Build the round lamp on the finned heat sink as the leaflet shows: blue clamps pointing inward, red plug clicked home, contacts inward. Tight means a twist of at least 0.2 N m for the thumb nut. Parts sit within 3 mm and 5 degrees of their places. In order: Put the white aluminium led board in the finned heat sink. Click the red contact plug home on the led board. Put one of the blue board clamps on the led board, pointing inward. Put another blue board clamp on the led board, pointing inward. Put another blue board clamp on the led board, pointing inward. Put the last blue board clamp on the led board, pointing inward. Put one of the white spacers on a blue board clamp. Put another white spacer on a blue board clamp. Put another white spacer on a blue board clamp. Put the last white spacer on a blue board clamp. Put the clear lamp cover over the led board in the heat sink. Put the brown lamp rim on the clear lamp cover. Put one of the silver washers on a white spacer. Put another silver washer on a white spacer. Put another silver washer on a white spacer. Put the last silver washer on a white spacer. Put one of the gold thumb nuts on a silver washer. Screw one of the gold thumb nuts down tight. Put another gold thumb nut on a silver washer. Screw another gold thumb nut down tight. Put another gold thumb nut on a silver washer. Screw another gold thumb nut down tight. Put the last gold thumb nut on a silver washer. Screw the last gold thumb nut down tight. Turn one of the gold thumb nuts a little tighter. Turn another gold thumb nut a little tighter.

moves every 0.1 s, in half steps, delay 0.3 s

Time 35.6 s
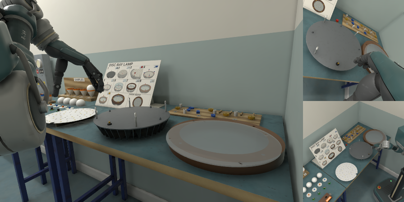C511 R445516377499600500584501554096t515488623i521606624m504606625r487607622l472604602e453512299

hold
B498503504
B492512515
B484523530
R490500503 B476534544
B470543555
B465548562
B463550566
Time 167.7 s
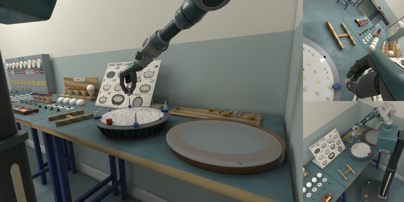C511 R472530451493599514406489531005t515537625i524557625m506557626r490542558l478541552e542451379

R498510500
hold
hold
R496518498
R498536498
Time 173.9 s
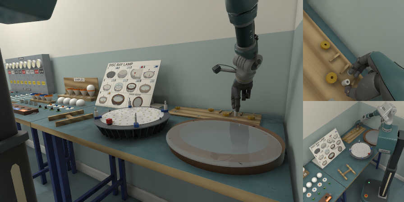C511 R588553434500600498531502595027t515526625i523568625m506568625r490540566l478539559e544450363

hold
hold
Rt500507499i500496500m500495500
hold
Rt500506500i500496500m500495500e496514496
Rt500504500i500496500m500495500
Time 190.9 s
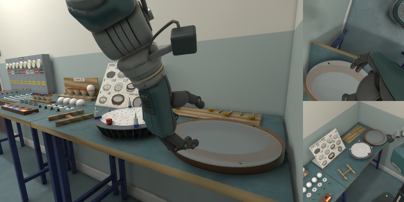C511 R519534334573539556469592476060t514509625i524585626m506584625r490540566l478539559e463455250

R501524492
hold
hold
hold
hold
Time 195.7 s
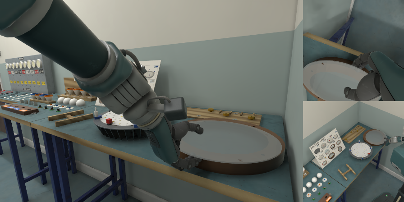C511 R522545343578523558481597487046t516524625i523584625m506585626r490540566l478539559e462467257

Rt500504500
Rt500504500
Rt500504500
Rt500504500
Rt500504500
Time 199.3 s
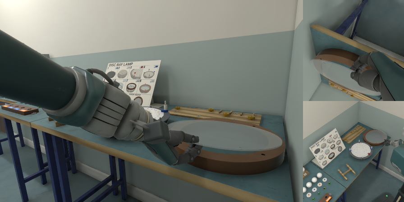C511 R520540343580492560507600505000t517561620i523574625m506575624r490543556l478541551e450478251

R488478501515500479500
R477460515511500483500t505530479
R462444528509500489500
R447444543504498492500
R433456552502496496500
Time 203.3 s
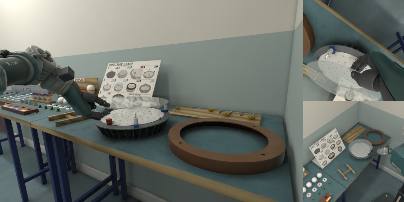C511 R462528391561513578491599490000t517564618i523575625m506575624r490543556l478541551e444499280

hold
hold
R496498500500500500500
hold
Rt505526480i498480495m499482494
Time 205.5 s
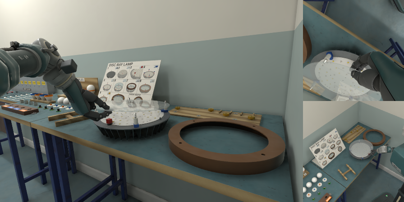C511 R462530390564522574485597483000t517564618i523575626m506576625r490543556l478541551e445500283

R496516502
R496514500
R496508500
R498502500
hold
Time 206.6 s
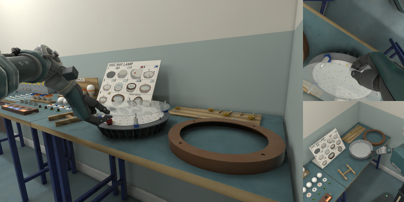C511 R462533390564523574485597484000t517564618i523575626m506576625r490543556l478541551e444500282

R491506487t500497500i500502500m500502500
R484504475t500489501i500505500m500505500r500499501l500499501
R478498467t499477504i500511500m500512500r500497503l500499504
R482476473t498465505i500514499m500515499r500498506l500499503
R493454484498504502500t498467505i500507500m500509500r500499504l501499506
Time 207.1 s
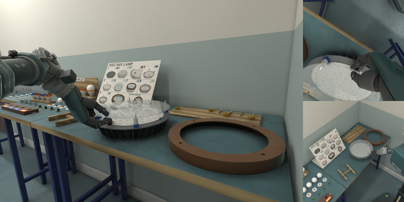C511 R460535387563522574485597484006t517560618i523580626m506580625r490542556l478541551e443500279

R515456487489524509500t499477503i500499500m500501500r500500503
R537472484483546519500t499488501i500495500m500495500r500500502l501499504
R551492481480564529500i500495500m500494500r500500502l500500502
R562506478480574535500t500497500i500495500m500494500r500500502e491518580
R566512474483578541500i500495500m500495500r500500502l500500501e491514578
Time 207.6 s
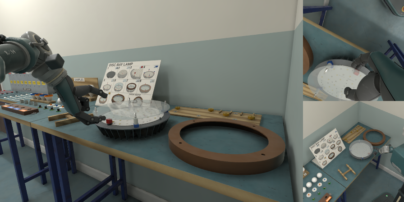C511 R462527381573532561475595481054t515520625i523588626m506591625r490540562l479539558e444500282

R568512472489578543500i500495500m500495500r500500502e498506570
R572512472495578542500i500496500m500496500r500500502
R572514472501578542500i500496500m500496500
R574514471509576543500i500495500m500495500
R574514469515576541500m500495500
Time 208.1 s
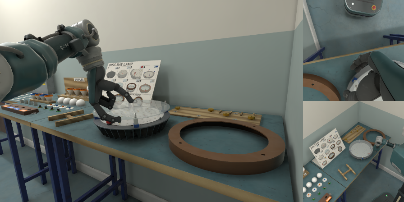C511 R481532372575566499434575502049t515518625i523581626m506583625r490540565l479539560e443502301

R576514467520576537500
R576514465524576534500
R575514463530576528500
R575516461533576524500
R573516458537576518500e509494491
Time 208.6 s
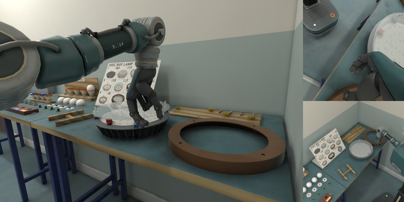C511 R501537362531590470434543561044t515517625i523576626m506577625r490540566l479539560e449498309

R573516458539578512500
R571518456540578507500
R569518454540576501500
R561518458536570494500
R552514465531562492500
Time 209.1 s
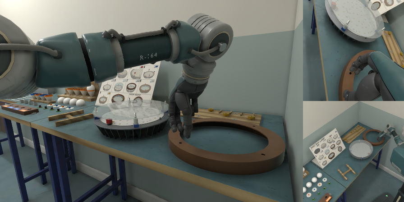C511 R520542352499600494491506599044t515517625i523576626m506577625r490540566l479539560e450497306

R540510474523546491500
R525508482515532491500
R511504491506518492500
R502500496
hold
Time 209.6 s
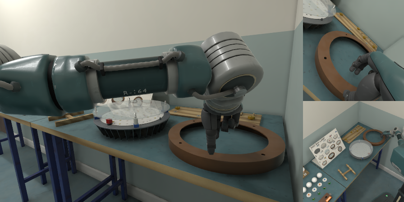C511 R534546345506598520540479590044t515517625i523576626m506577625r490540566l479539560e444502303

hold
hold
hold
R496496500
hold
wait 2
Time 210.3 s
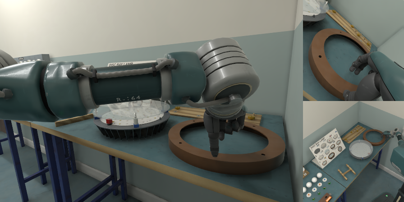C511 R534546345508598520542478588044t515517625i523576626m506577625r490540566l479539560e443502303

Rt500495500i500505500m500505500
hold
hold
R496500500
R494518500500502500500
R492538499498504500500
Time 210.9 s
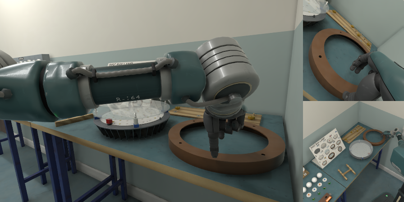C511 R534546345508598520542478588053t515513625i523581626m506581625r490540566l479539560e443502303

R492544499
R494536500
R496520500
hold
hold
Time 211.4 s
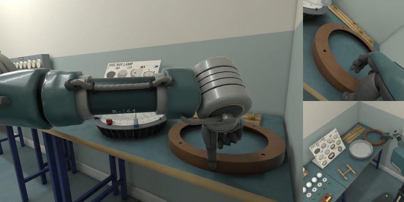C511 R533554344509598519543479588054t515513625i523581626m506581625r490540566l479539560e442503303

hold
Rt500504500i500497500m500497500
Rt500506500i500495500m500495500
Rt500506500m500495500
Rt500505500i500495500m500495500
Rt500504500i500495500m500495500
Rt500504500i500495500m500495500
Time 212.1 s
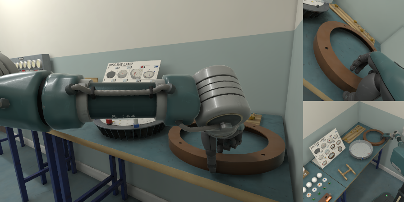C511 R533555344509598519543479588046t515517625i523577626m506578625r490540566l479539560e442503303

Rt500504500i500495500m500495500
Rt500504500i500494500m500495500
Rt500499500i500494500m500495500
Rt500505499i500498499m500498499
Rt501515496i499494498m500495498r500500498l500500498
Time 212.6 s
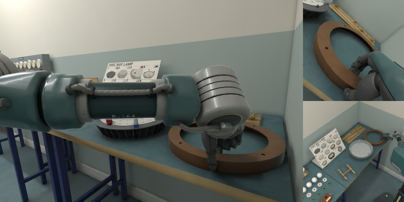C511 R533555344509598519543479588034t515522625i523570626m506571625r490540566l479539560e442503303

R496494500t502526493i499491497m500492496r500500497l501500497
R498476500t503527492i499488497m499489496
R498452500i499487497m499488496r500500497l501501497e500500506
R498434500r500500497
R496420502t502524493i498486496m500487495l500500498
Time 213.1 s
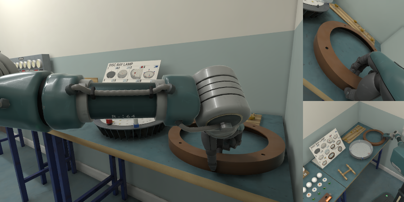C511 R533555344508598519543479588030t515524624i524569625m507569625r490540564l479539558e441503303

R494410502i498485495r500500497l500500498
R490408505502502500500
R473422518i498485496m499486495r500501497l500501498
R452442531502504498500e474516500
R431464542502504498500e455526489
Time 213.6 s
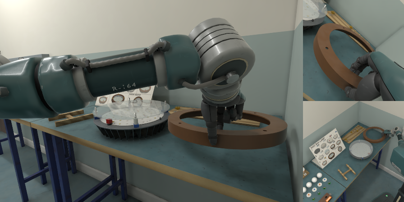C511 R533533345508598518544480588029t514525624i524569625m507570626r490540559l479540554e441503303

R419478549502504498500t504524493m499489495r499501499l500501498e450526473
R412486555502506500500e450524461
R410486554502506500500e454520461
R410488554504506498500r500501499e456516471
R410488556504506498500e462512474
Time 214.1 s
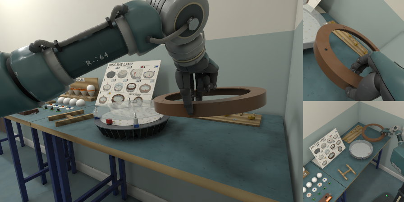C511 R517524355510598517547480586028t514525624i523569625m506568625r490541557l478541552e430509299

R410486556502506500500e469510476
R410486554502504500500e473508482
R410488556502504498500e477506485
R410488556502506498500e483504489
R410486556502506498500e484504497
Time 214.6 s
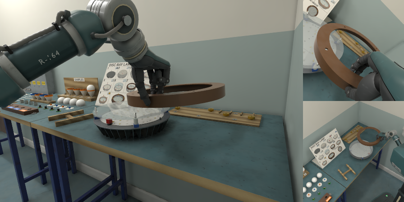C511 R493521369510598517552480583028t514525624i523569626m506568625r490542556l478542551e420513292

R410488554502506500500e488502503
R412490555504506500500e494502506
R417492553504504498500e506500504
R431510542e506498498
R450530529502502498500e488502497
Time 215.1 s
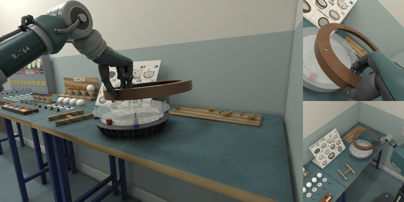C511 R470518384511598517556480580028t514525624i523569626m506568625r490542556l478542551e417514292

R471540514e478504495
R486538505e483502491
R494522502e491500491
R498506500e496500496
hold
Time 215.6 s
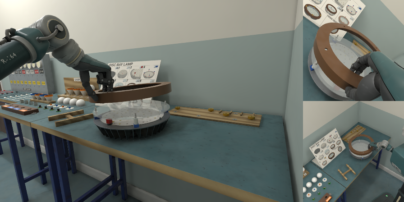C511 R456525392512598517558479579028t514525624i523568626m506567625r490542556l478542551e414514291

R498498500
hold
R498504500502500502500
R500510498504500504500
R502512498504500506500t505523493m500490496r500501499
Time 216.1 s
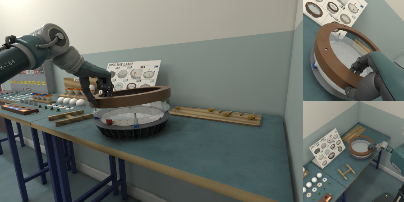C511 R456527392512598517558479579027t514526624i523568626m506567625r490542556l478542551e414514291

R500512498503500508500
R500510500504500506500
R500510500504500504500
R498506500502500502500
hold
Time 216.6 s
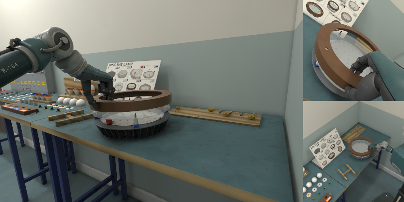C511 R457530392505598519559482579028t516525624i523569626m506567625r490543556l478542551e415514290

Rt501523493i498485495
hold
hold
R498496500502496498500
R498496500500494496500
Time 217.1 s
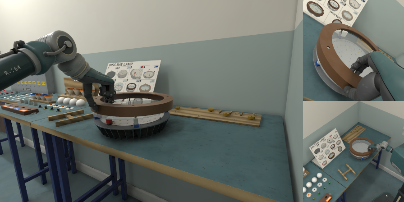C511 R457531392503598519560483578027t517525624i523569625m506567625r490543556l478542551e415514290

R500498500500494496500
R498498500500494496500
R498498500500494496500
R498496500500494496500
Rt501523493
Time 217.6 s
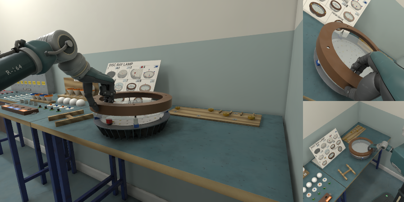C511 R457531392503598518556483581027t516526624i523568625m506567625r490543556l478542551e417514289

R498496500502498498500
hold
hold
R496498500502502500500
R496500502502504500500
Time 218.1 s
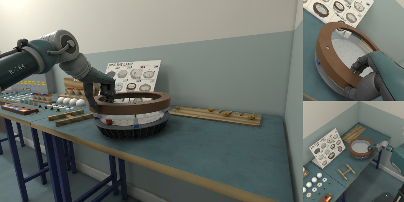C511 R457531392504598518553483583027t515526624i523568625m506567625r490543556l478542551e418513288

R496500502502506500500
hold
R498498500500502498500
hold
hold
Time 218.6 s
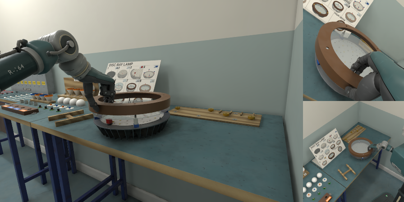C511 R457531392503598518556484581027t515526624i523568625m506567625r490543556l478542551e417514289

R496504502502502498500
R496510502
R496518502502502498500
R496522500
R496520500
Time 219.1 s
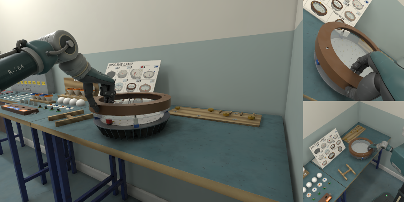C511 R457532392504598517557484581027t515526624i523568625m506567625r490543556l478542551e416514289

R498514500
R498512500
R498512500
R498506500
hold
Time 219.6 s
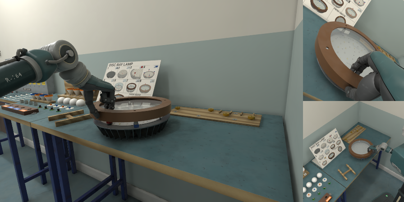C511 R457538392504598517557484580027t515526624i523568625m506567625r490543556l478542551e414514288

hold
hold
R496504500500500500500t501516496i500490498m500493498
Rt500505499i500497499m500498499
Rt500499500i500501500m500501500
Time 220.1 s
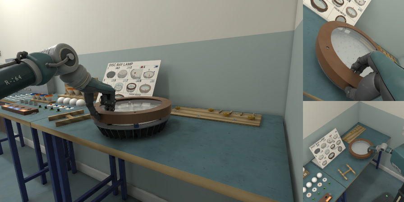C511 R457539392504598517557483580027t515526624i523568625m506567624r490543556l478542551e414514288

R498504500500500500500t500499500i499501500m500501500
Rt500498500i499501500m500502500
Rt500498500i500502500m500503501
Rt500494500i500506500m500508501r500499502l500499501
Rt500490500i501509500m500513501r500498504l500499504
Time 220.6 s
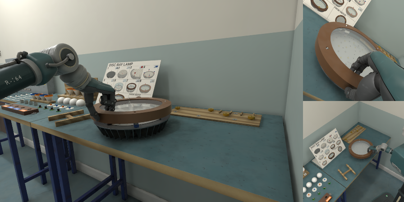C511 R457539392504598517557484580031t514523624i523570625m506568624r490543556l478542551e414514288

Rt501493500i501507500m500514501l500499503
Rm500511501r500499506l501499505
Rm500507501l500500503
R496500500r500500504l500500503
Rm501502501r500500502l500500502
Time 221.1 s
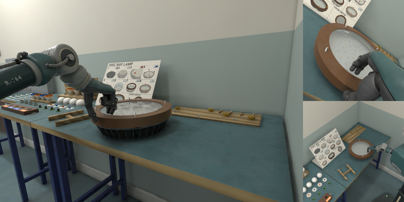C511 R457539392504598517557483580050t515514624i523579625m506580624r490541559l478540554e414514288

Rm501500501r500500502
Rm501498501r500500502
Rm500497500l501500501
R496492502m500496500
R496476502m500495500
R500462500l500499501
R504460496500498502500
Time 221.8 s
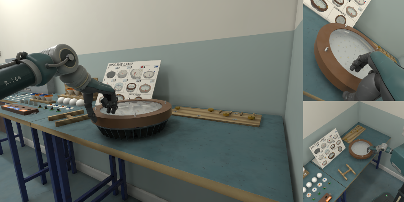C511 R457539392504598517557483580053t515514624i524579625m507584626r490541566l479540558e414514288

R519470485498490504500
R544482471494480504500
R571488452492470505500
R590488440489462509500
R594484434487458509500
